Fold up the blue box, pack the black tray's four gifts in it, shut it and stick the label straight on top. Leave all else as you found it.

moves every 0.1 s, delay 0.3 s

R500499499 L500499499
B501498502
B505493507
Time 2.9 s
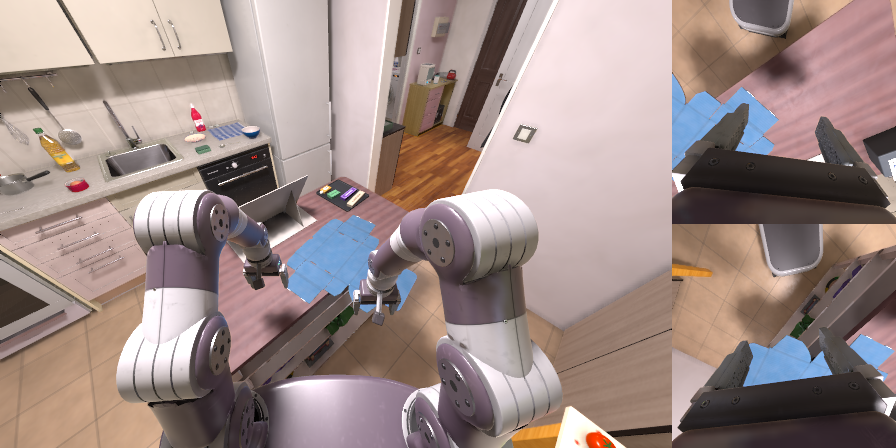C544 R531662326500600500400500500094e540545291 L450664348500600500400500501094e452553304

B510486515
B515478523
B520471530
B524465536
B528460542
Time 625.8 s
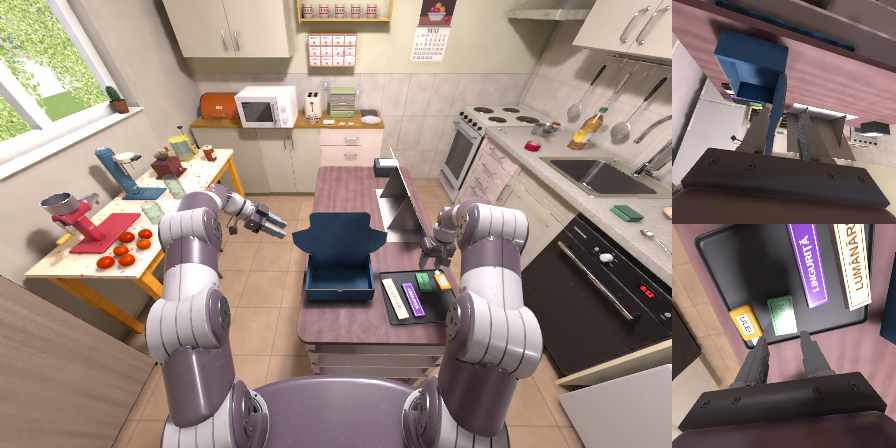C544 R588669369500600500400500503044e569570316 L459641388573568506492500600040e434577323

R529496498500493500500
R522497498500495500500
R512501499500497499500
R503505499
R499504499
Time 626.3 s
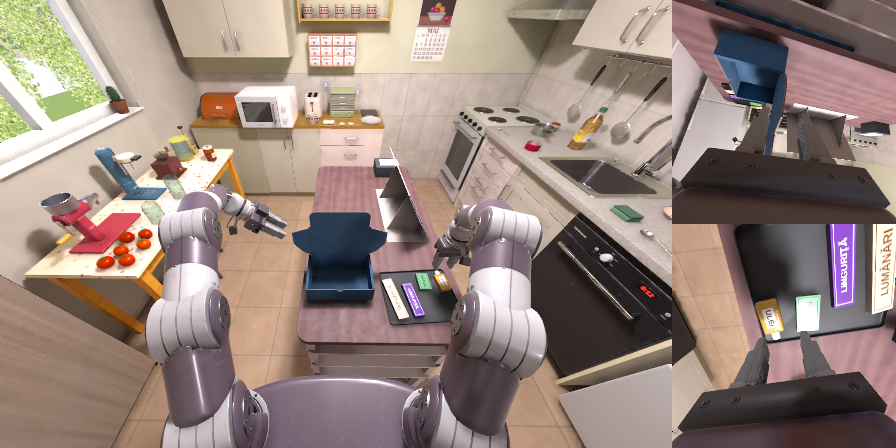C544 R601667369499600500400499492044e576572315 L459641388573568506492500600040e434577323

R499501499
hold
hold
R492498499500502500500
R483497499500504500500
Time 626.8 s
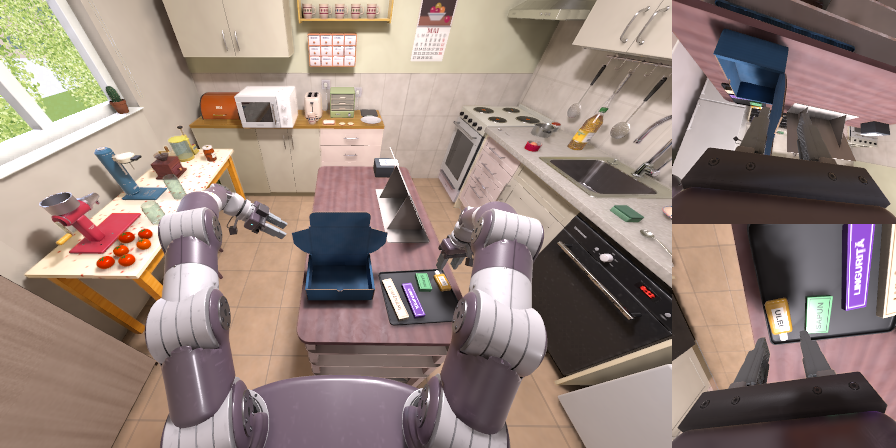C544 R604669368500600499401500489044e578574316 L459641388573568506492500600040e434577323

R474496500500506500500
R469495499500508500500
R471495499500507500500
R478497499500506501500
R488502499
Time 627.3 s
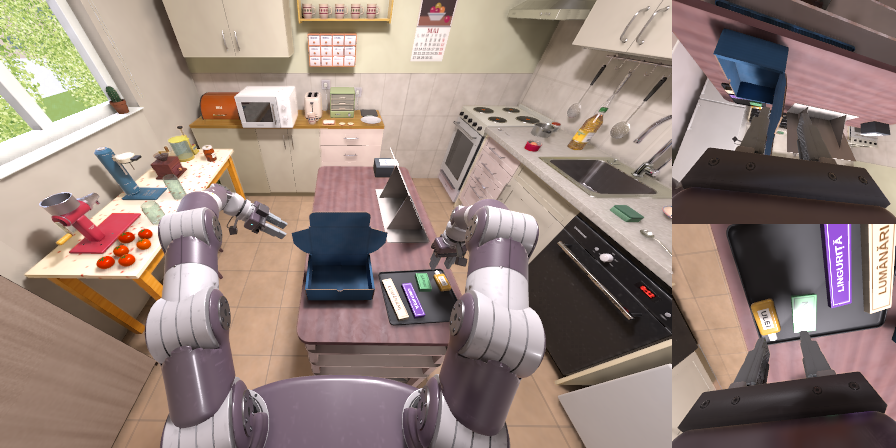C544 R596668369500600499400500496044e574571316 L459641388573568506492500600040e434577323

R496505499
R500504499
hold
hold
R500499499
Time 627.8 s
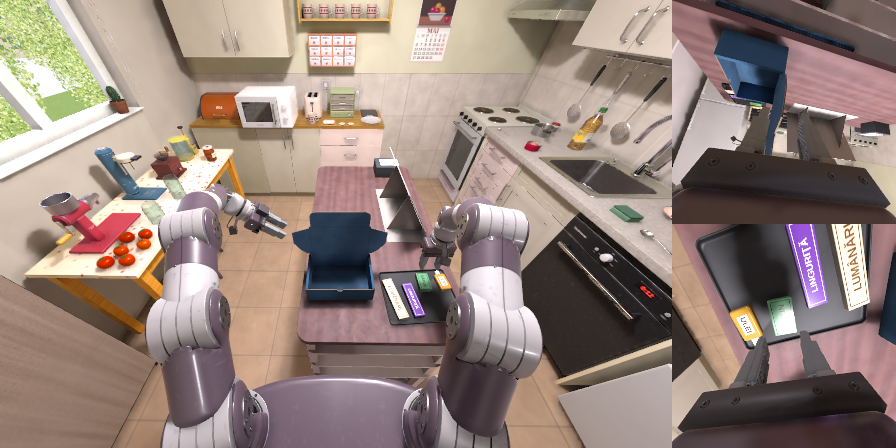C544 R588669369500600499400500503044e569570316 L459641388573568506492500600040e434577323

R501499499
R508498499501498500500
R517497499501496499500
R526496499501494499500
R531495499501493499500
R528496498501493500500
R522497499501494500500
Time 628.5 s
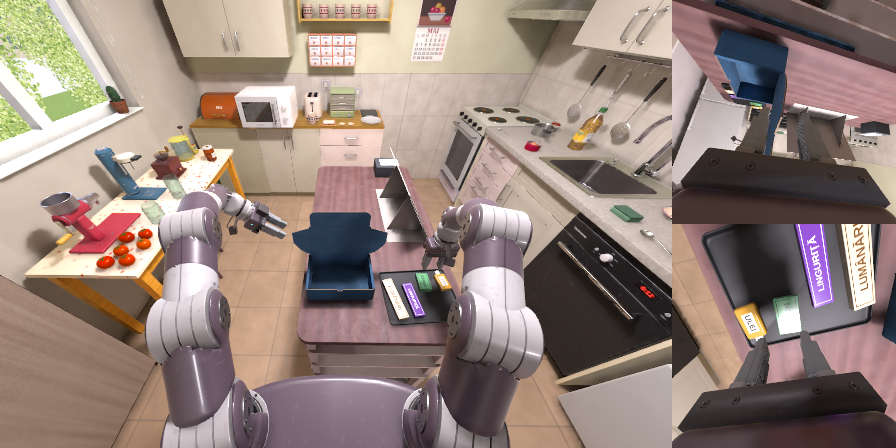C544 R592668369500600500400500500044e571570316 L459641388573568506492500600040e434577323

R512502499
R504505499500499499500
R500504499
hold
hold
